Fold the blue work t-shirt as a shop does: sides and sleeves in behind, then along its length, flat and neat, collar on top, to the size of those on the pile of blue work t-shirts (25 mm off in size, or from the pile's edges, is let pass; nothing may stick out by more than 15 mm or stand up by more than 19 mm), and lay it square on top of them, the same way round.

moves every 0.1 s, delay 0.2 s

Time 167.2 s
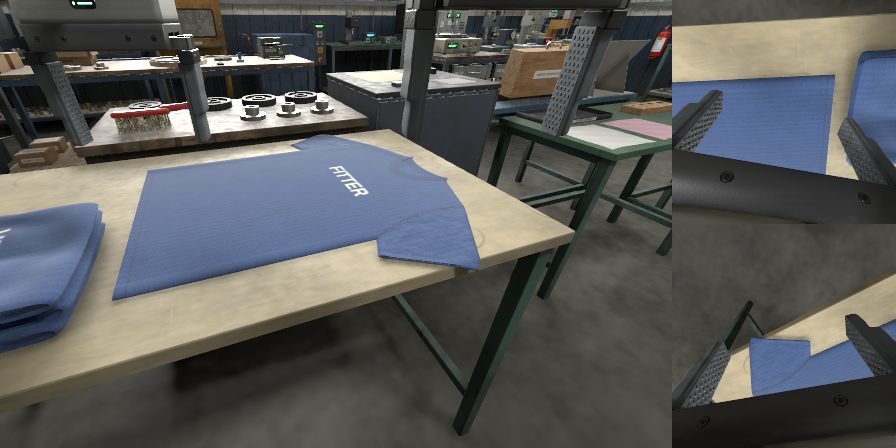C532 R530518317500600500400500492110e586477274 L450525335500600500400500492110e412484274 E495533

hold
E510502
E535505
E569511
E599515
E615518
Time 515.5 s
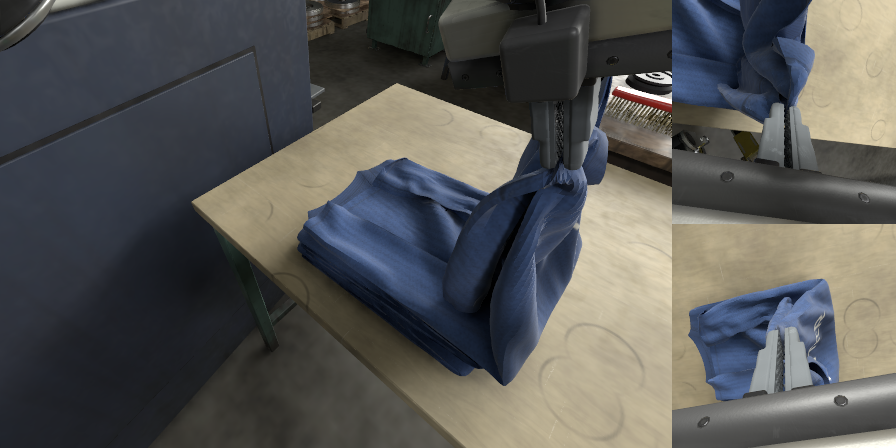C548 R568532333516597519576500435004e611503278 L542536301548588502570463440003e447506308 E500549

R508500495500502500500 L505500497500502500500 B500500509
R507500495500502500500e504499493 L505500497 B500500507
R507500495500502500500 L505500497500502500500 B500500506
R506500496 L504500498 B500500505
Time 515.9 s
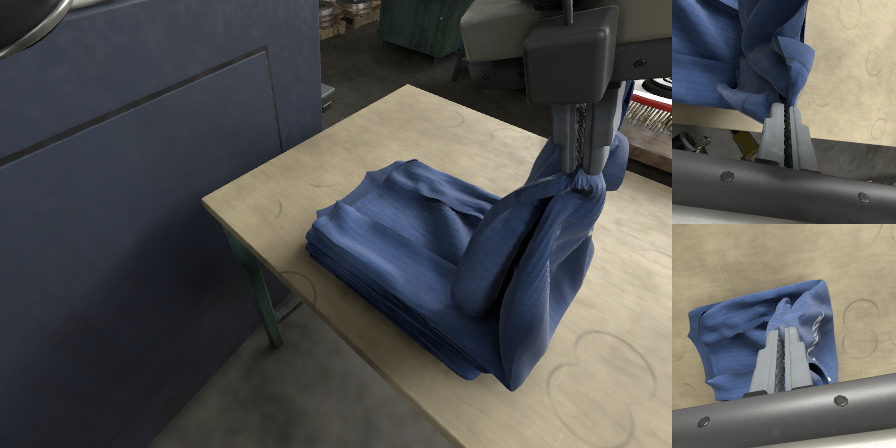C548 R572532330517597519574501432004e613504275 L545536299548588500568463437003e449506307 E500549

R504500497500501500500 L503500498500501500500 B500500505
R503500497 L503500498500501500500
R503500497500501500500 B500500502
R503500498 L502500499500501500500
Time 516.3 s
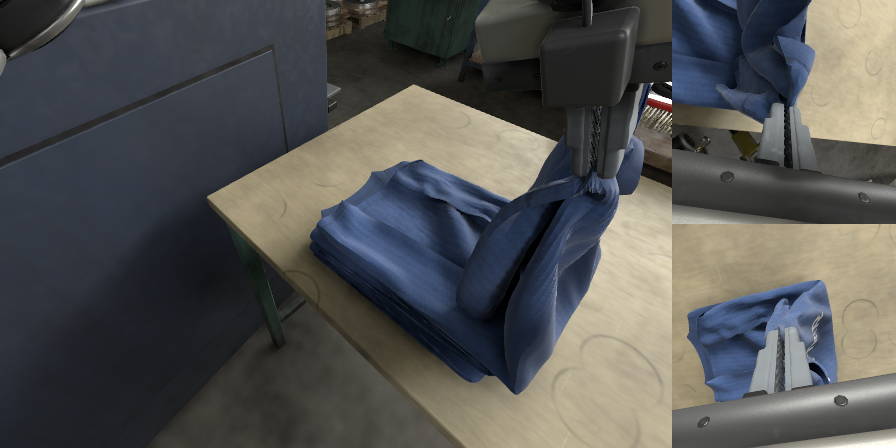C548 R574532329517597519572501431004e615504273 L547536298548588499567463436003e451506307 E500549

R502500499
R502500499 L501500499
R501499499500501500500
hold
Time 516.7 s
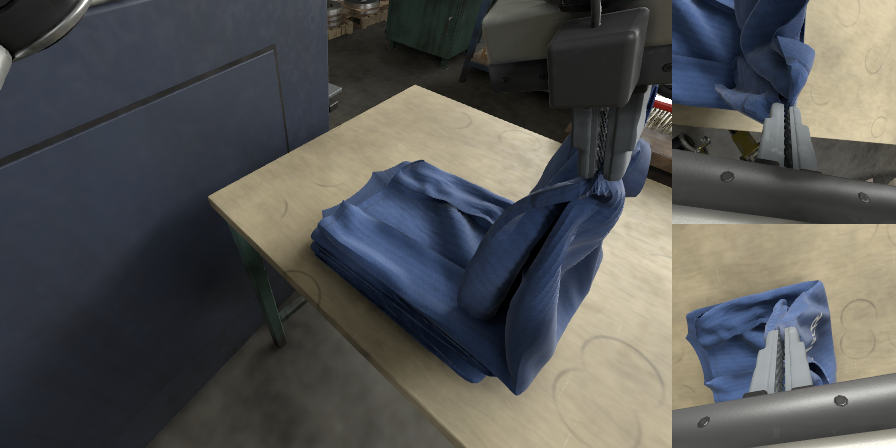C548 R575532328517597519572501430004e615505272 L547536298548588498566463435003e452506307 E500549

R500500500
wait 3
R499500501
R496500504 L496500504
R492500507500500499500e493493506 L492500508500500499500
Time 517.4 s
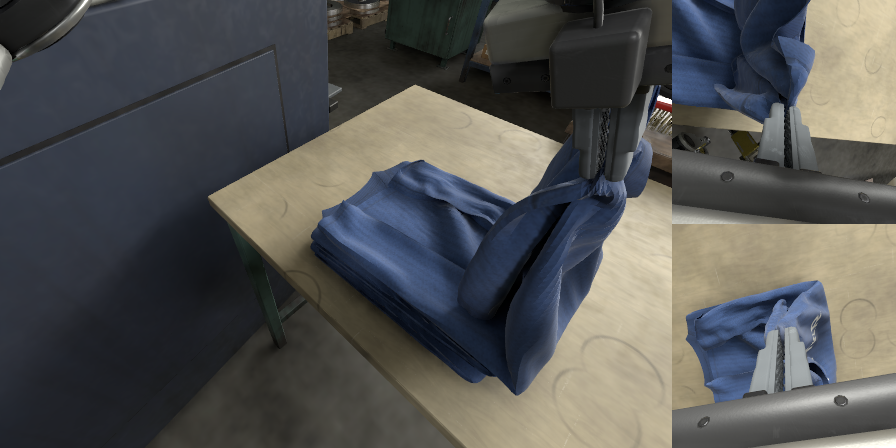C548 R576532328518597519571501429004e615505272 L548536298548588498566463435003e452506307 E500549

R490501510e491488506 L490501510
R489501511500500499500 L490501511501499499500
R488501512500500499500 L489502512501499498500
R487503513500499498500 L487503513
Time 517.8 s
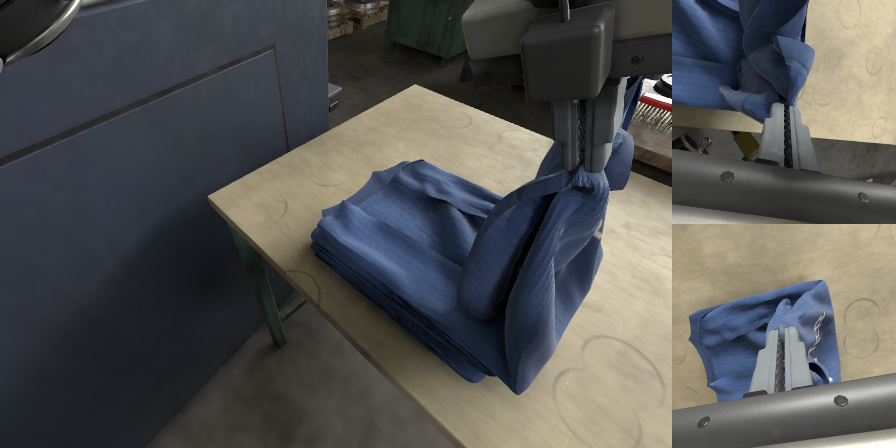C548 R573532331519597518571500429004e613502274 L545536301549587498566462435003e449507307 E500549

R486503515 L486503515500499498500
R485504515500500498500 L486503515501499498500
R484505516500500498500 L485504515
R484505517500500498500 L484505516501499498500
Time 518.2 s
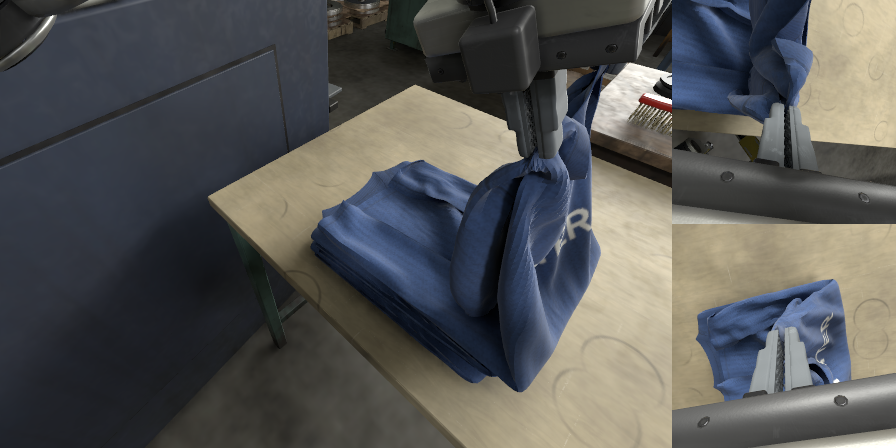C548 R567533336521596518571498430004e607500280 L539537307551586500566461436003e442510308 E500549

R484507517500500498500 L484508516
R482510517500499498500 L484510517501500498500
R482514518500499497500 L484513517
R482517519499500497500 L483516518500499499500
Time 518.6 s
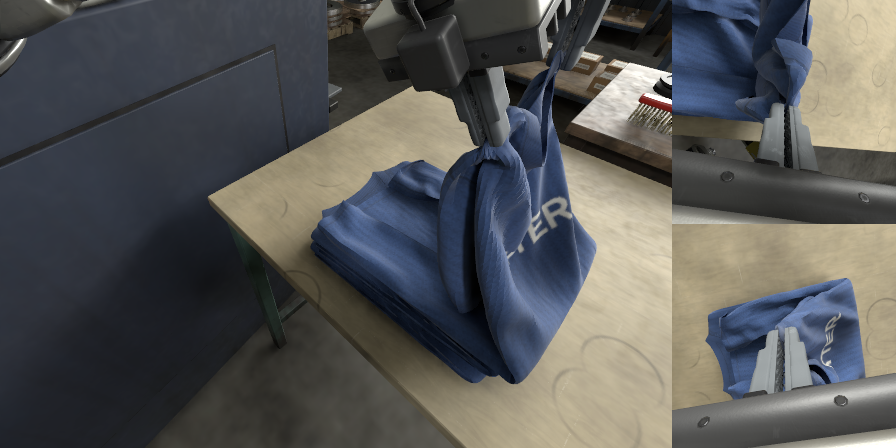C548 R560536344524595518571495430004e600498287 L533539314553585501565460436003e434514309 E500549

R482521519499500498500 L483519518500499498500
R482523519500500497500 L483521517500499498500
R483524518500500497500 L483523515500499498500
R484524517499500497500 L484523515
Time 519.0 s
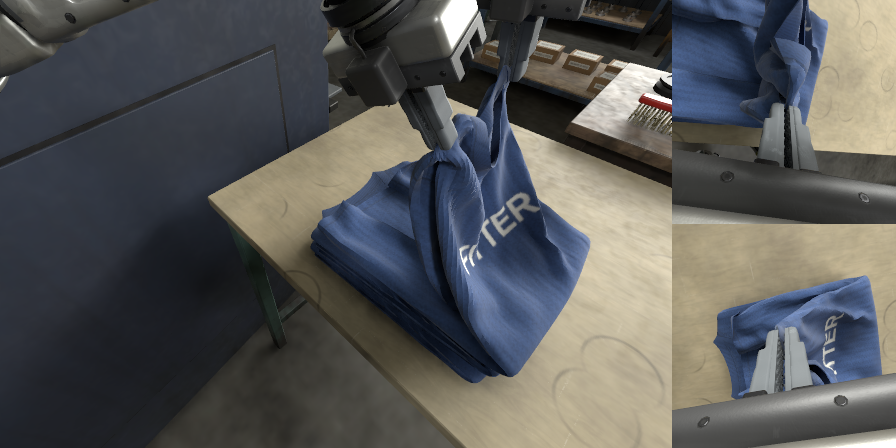C548 R552543352527595517571492430004e590500295 L525546321556583502565458436003e426520308 E500549

R486524515499500497500 L485523514500500499500
R487524515499499497500 L486522513499500499500
R489525514499499496500 L486523511498500499500
R489525513498500496500 L486524510498500499500
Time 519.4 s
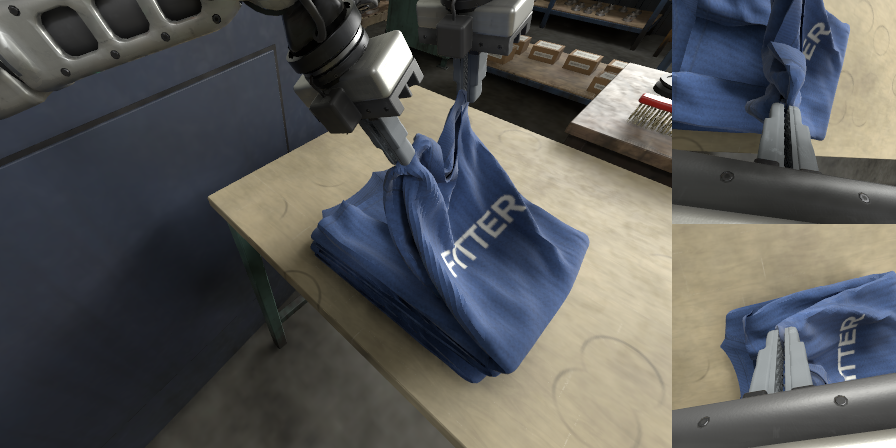C548 R545554360532593515570487430004e580505302 L518557328557582503564457437003e419528307 E500549

R491524513498500496500 L487523509498500499500
R492524512499499496500 L488522507498501500500
R494522510499499496500 L489521505498501500500
R495520508499500496500 L490520503497501500500
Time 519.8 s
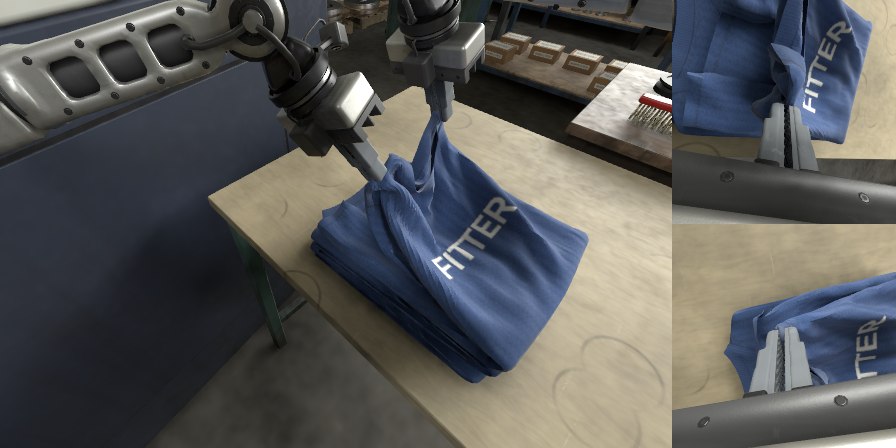C548 R540565366538592513570481431004e570511306 L512567333559581500563454438003e415535305 E500549

R496518507499500497500 L490517502497501500500
R497517507499499497500 L490515501497501501500
R499515506 L491514499497501502500
R499513506500500498500 L492513498497501501500
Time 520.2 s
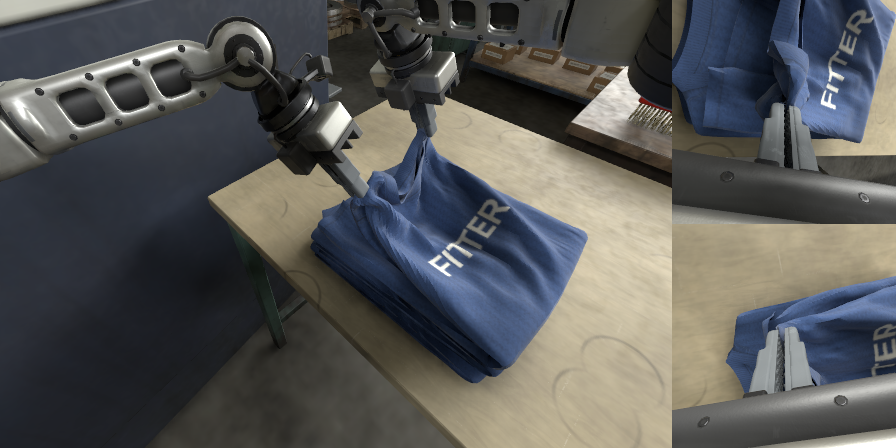C548 R538574370543590511569476432004e561517309 L507576334559581496562452439003e412540303 E500549

R499512505500500498500 L492511498498501501500
R500511504500499498500 L492510497498502501500
R501509503500500498500 L494509497498501501500
R501507503 L495507497498501501500
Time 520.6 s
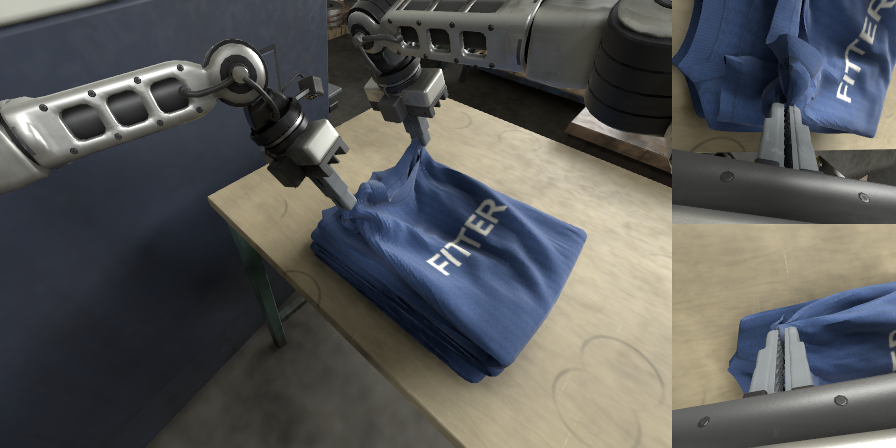C548 R537581372545588511569473432004e556521310 L504581334557582492562450440003e410542302 E500549

R500504502499500499500 L497504498
hold
hold
hold
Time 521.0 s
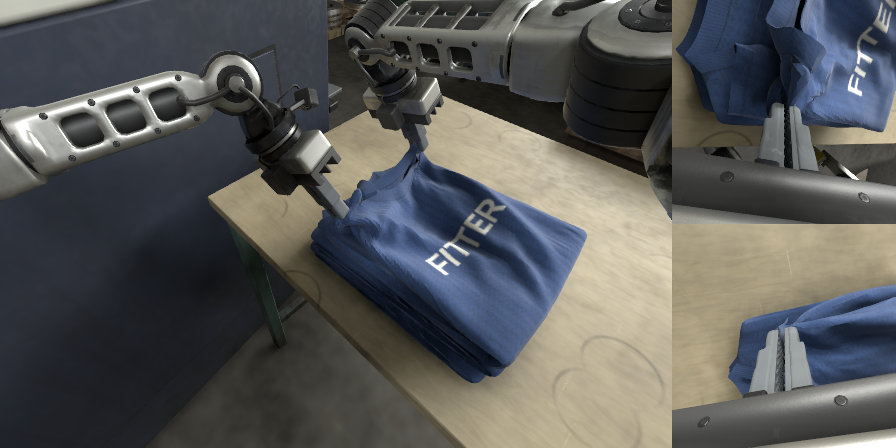C548 R538584373547587511568471433004e554524310 L501584333556582489562450440003e410543301 E500549

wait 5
R500502501 L499502501499500500500
R499505502499499499500 L498504501497501500500
R498508503498499498500 L497506501496501499500
R498508504498499498500 L496507502496501499500
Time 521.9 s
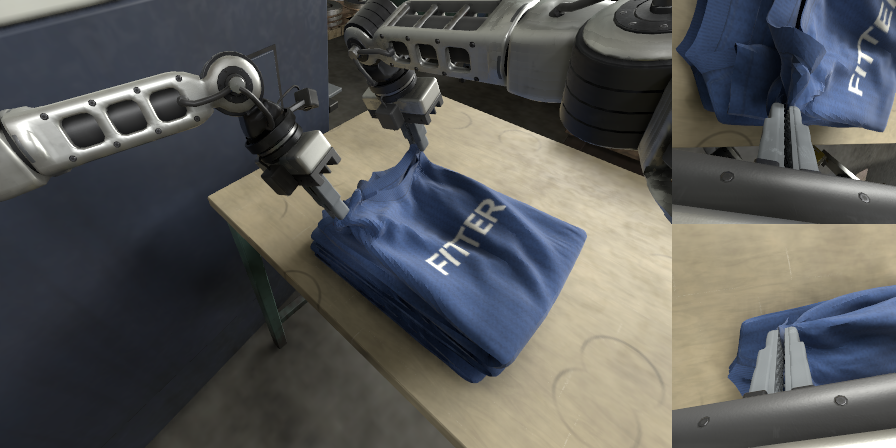C548 R538584374547587510568471433004e553524310 L501585333556582488562449440003e410544301 E500549

R498509504498500497500 L496508502495501500500
R498509504499499497500 L496509502494501500500
R498510504499499498500 L495509502495501500500
R499509504498499498500 L496508502496501499500
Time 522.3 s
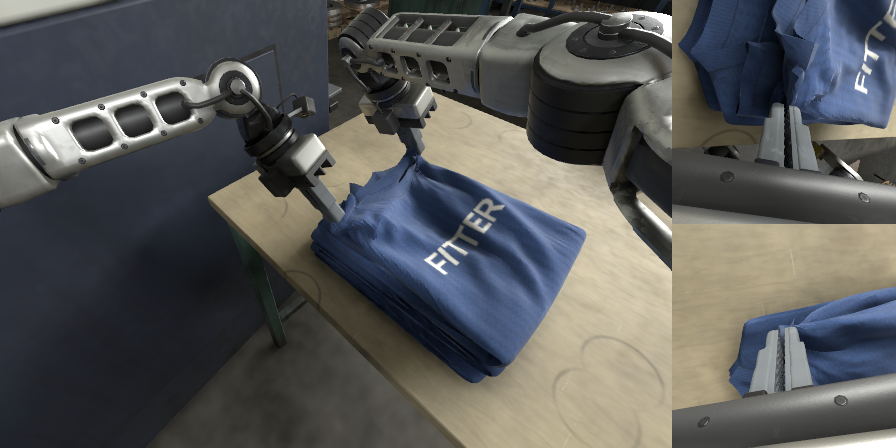C548 R537587375550586508568467434004e546528310 L500588334556581482561445443003e411546301 E500549

R499508503 L497506502496501500500
R499505502499500499510 L498505502497501500510
R500503502500500499503 L499503501498501500505
L499501500
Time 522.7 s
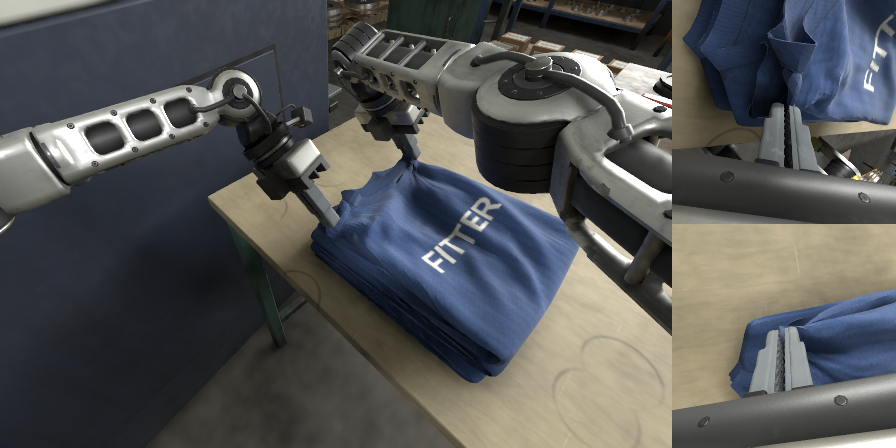C548 R536591376552585507568463436004e537534308 L498591334556579475559441446003e412548301 E500549

R501499500500500500504 L501499499
R502499499500500500510 L502498498500500500510
R502499499 L502498498
R502499498500500500505 L502498499500500500514
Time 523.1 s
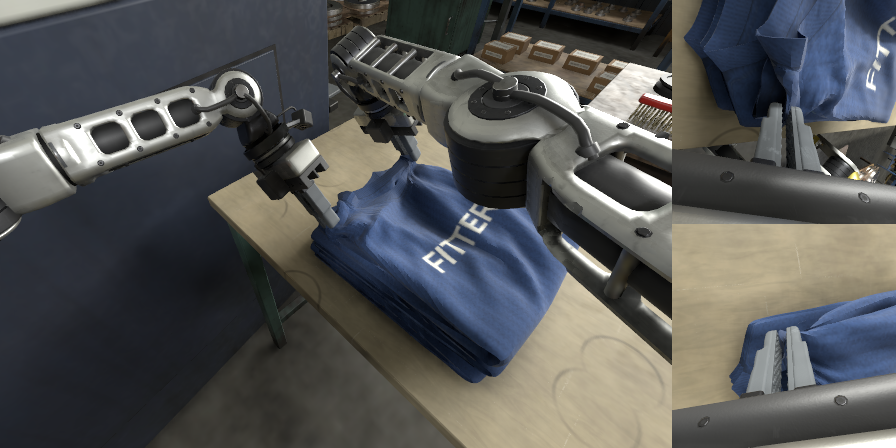C548 R536591377553584506567462436011e533536307 L498592334556578473559440446007e413548301 E500549

R502499498 L501498499
R502498498 L501498498
L501499499
hold
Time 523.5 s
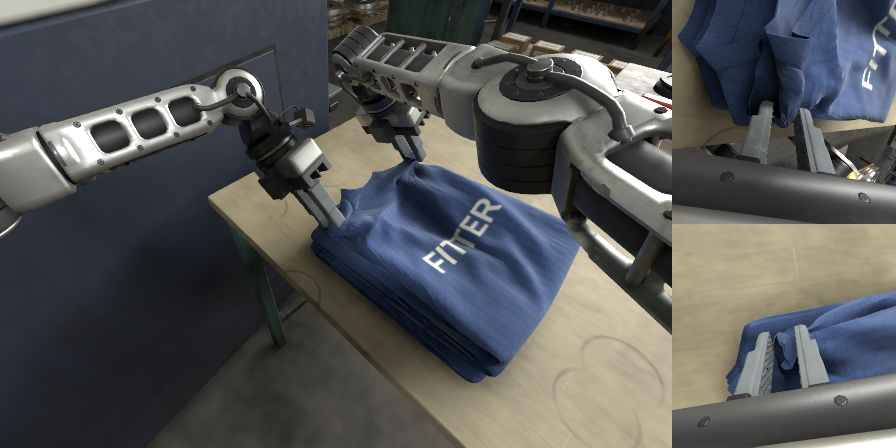C548 R537591376553584506567462436022e539533308 L499591334556578473559440446022e413548302 E500549

hold
hold
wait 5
R500498500 L498499502
R500496500 L495498504
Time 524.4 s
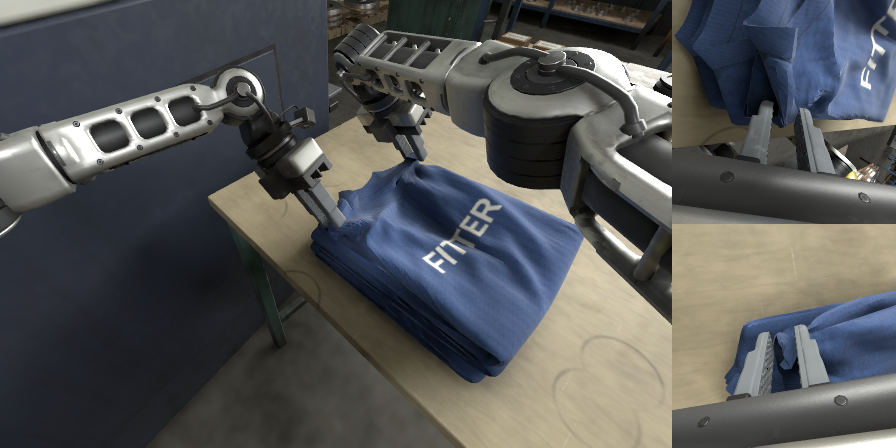C548 R538591376553584506567462436022e540532309 L499591333556578473559440446022e413548302 E500549

R499494500 L493496505
R498493499501500501500 L492495505
R497491498 L491493506
R498489498501500501500 L491491507
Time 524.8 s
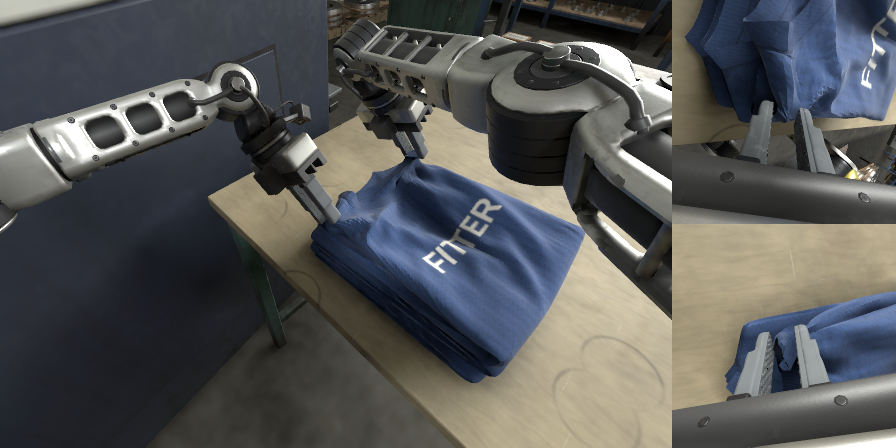C548 R537589376553584506567463436022e541531309 L497589335556578473559440446022e413547301 E500549

R497488496501500501500 L490488507
R498485493502500501500 L488485507
R498483489503500501500 L487481507
R499481485503500502500 L489479507501500500500
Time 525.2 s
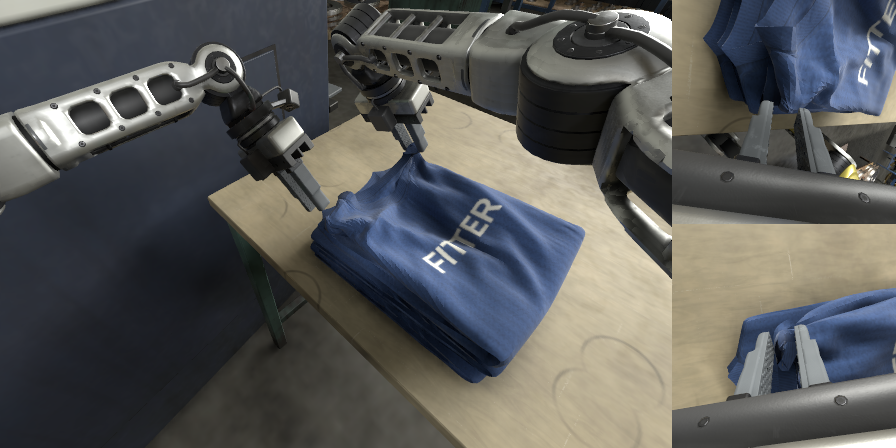C548 R536584374552585508568465436022e545527310 L492585338556578473559440446022e411545301 E500549

R500480481504500502500 L493479504504499500500
R501481478505500502500e531475494 L498479502507497500500
R503481474506499503500 L501480501510496500500
R506481471506499503500 L503480501511497500500
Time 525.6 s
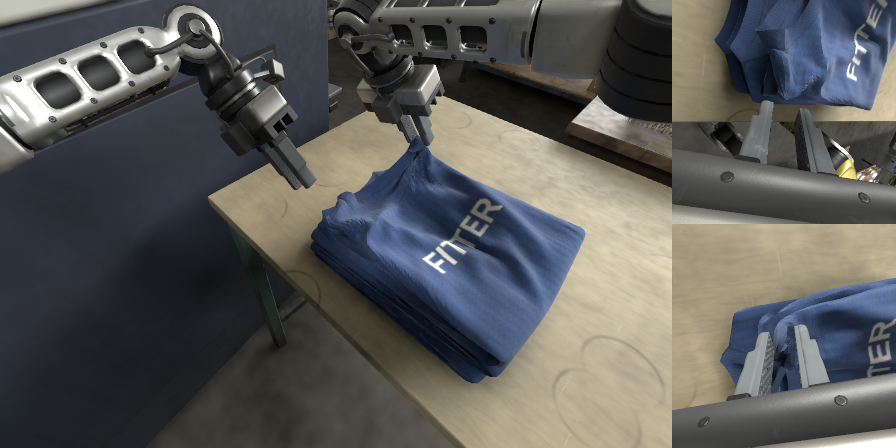C548 R536575367550586514569471434022e557518309 L488576340556579477559442445022e409541301 E500549

R509482467505500503500 L505481501511497500500
R511483464505500503500 L506482501511496500500
R513483462505500503500 L507483501510496500500
R514484461505500502500 L509484500509497500500
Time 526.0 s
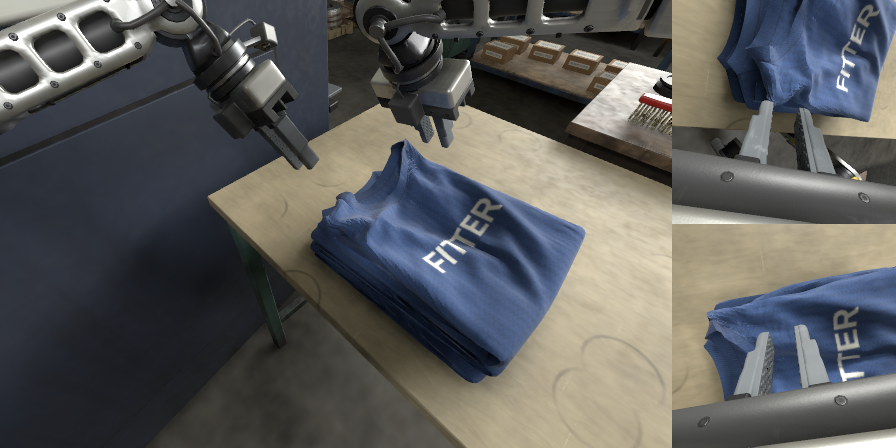C548 R539567353546586522571480432022e572508305 L490567341557582494563452439022e404536299 E500549

R514486461505500502500 L510486500509497500500e499490500
R514487462504500502500 L511487500509497499500e499489500
R514488464503500502500 L511488499508498499500
R514489466503500502500 L511489499507498500500
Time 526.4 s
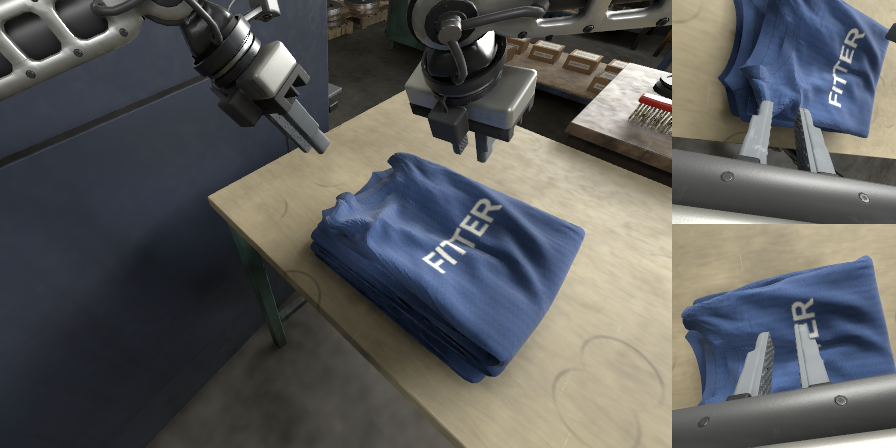C548 R545561336542586530571489431022e587502297 L494560341557582509566461436022e403533299 E500549

R513490470503500501500 L511491499506498500500
R510493475502500501500 L510493498505498500500
R505497485 L505496499
R502499496
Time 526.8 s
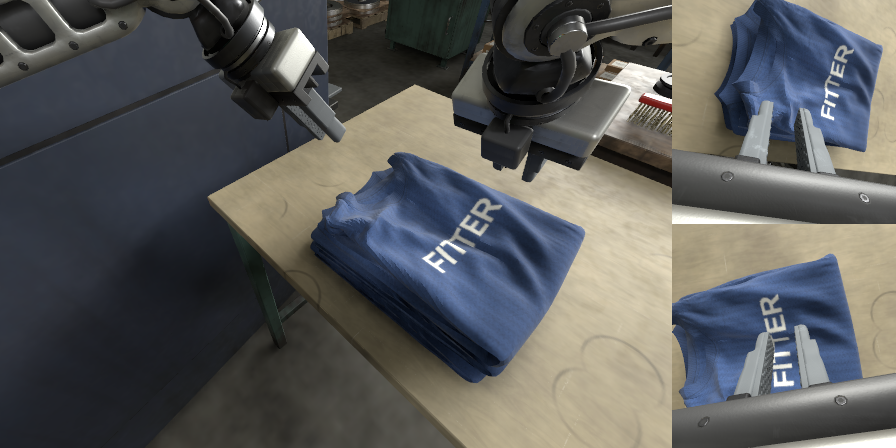C548 R550556322540585535572495431022e598500289 L499556341557580519568467434022e404529300 E500549

hold
hold
R506507502498500502504 L508507492498501503504
R512514505496500504508e514509492 L515514484496502507507
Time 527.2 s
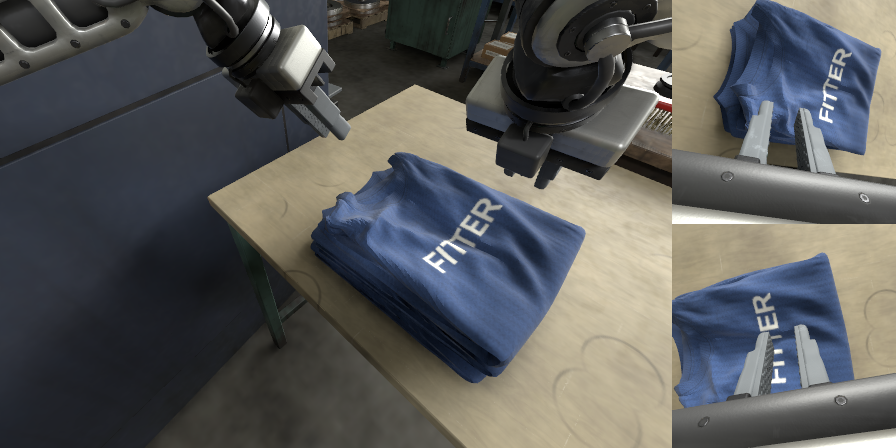C548 R551555320539585535572495431022e600499287 L500555340557580520568468434022e405528300 E500549

R515516506494500505500 L519517482496502509500
R514516506494500505503 L518516482496502508504
R513516506494500505500 L518516482496502508500
R513516506495500505504 L518516482496502508504
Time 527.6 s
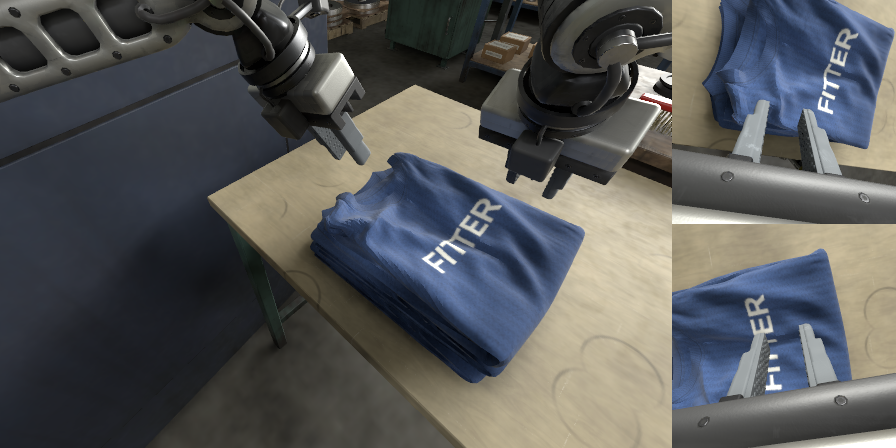C548 R556561322534589529572495431033e605503284 L506561334549586515570472434033e410527303 E500549

R514516506495500505500 L518515482496502508500
R514515506495500505504 L517516482495502508503
R513516506494500505500 L518516482495502508500
R513516506494501505503 L518516482496502508504
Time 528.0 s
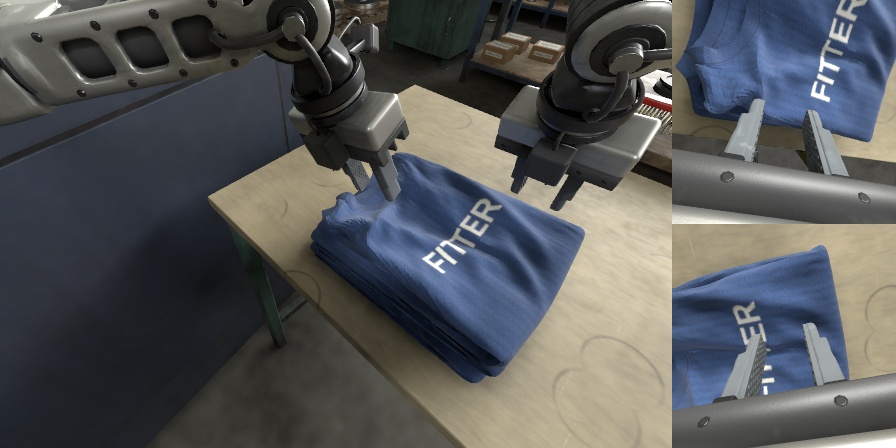C548 R562568324527594521572495431041e611509280 L514568326538592508571476434040e421526307 E500549

R514516506495501505500 L517515482496502508500
R513515505495500505500 L516515483496502507500
R508512504 L512512487498502504500
R504508502499500501500 L506509493
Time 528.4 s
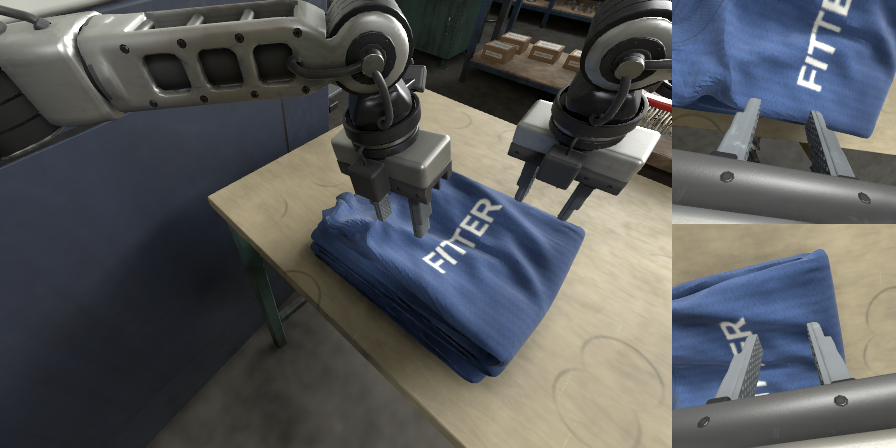C548 R568575327520597513572494431043e615514277 L521575318527596500571480433044e433526310 E500549

R502508502 L504509495500500500500
R502510502500500500496 L505511495
R502514502 L504514496
R501516502 L503516497
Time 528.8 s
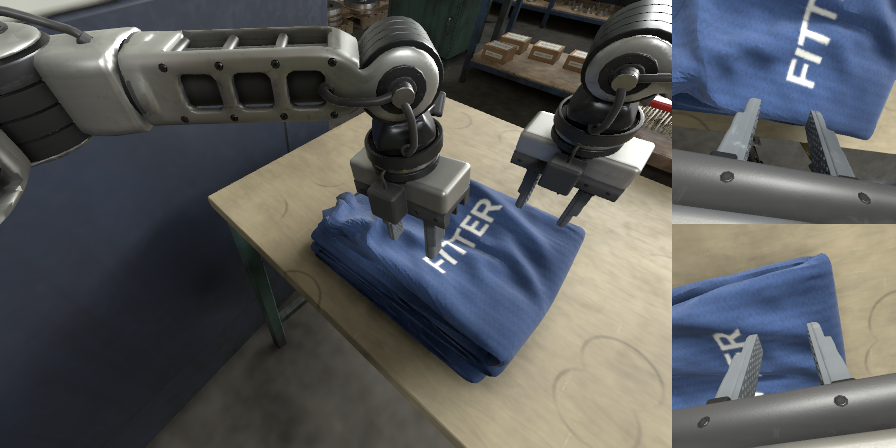C548 R570579328518598511572494431043e616516276 L525580315524597499571481432044e439528311 E500549

R500518501 L502518498
R500520500e499502502 L500520499
R500520500e499502502 L499520500
R500519500 L500519500
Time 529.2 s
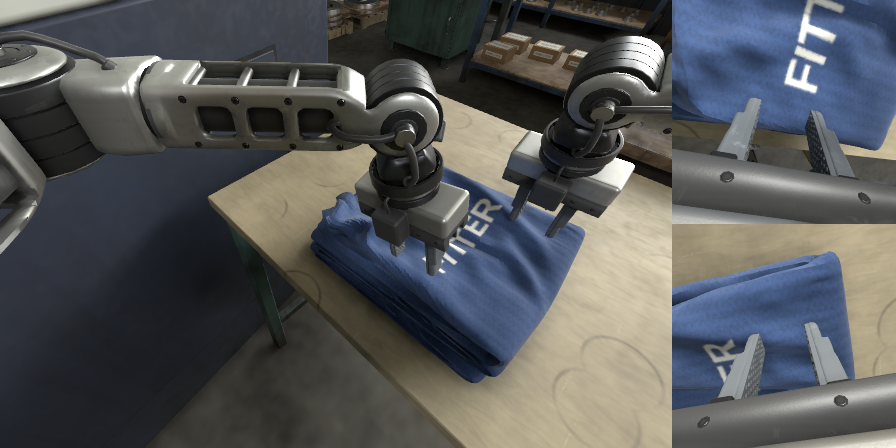C548 R571587329518598511572494431039e616519277 L526587313524597499571481432044e440531311 E500549

R500517500 L500517500
R500514500 L500514500
R500508500 L499509500
R500503499 L499507500
